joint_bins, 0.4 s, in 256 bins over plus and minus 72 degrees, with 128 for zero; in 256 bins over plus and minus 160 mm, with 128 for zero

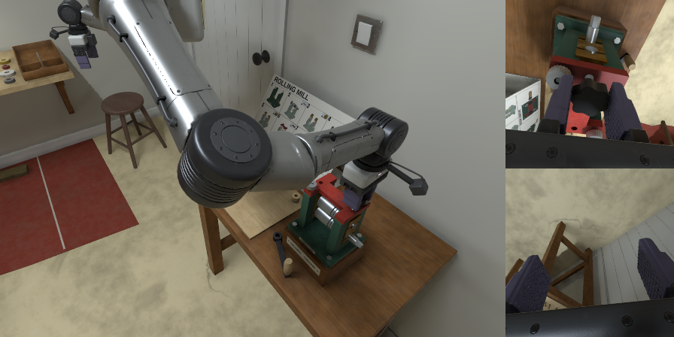R joints 2 30 4 111 32 -112 7, 391 -399 288, 0 0 -100, 0 -100 0, 94. L joints -38 57 -124 93 -63 -80 -87, -401 405 272, 0 2 -100, 84 54 1, 36. Torso joints 597. Base. Camera -116 827 767, -9 -73 -67, -99 11 0

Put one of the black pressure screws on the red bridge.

128 128 128 128 128 128 128 255 128 128 128 128 128 128 44 0 127 128 128 128
